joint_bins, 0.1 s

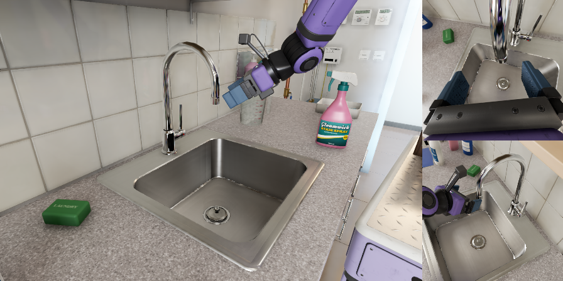R joints 49 23 -46 131 -62 -45 -134, 331 -628 1148, 46 -68 -57, -83 -56 0, 94. Camera 821 -221 1298, -65 -64 -40, -71 71 1

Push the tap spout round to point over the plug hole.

129 123 125 133 125 127 125 254
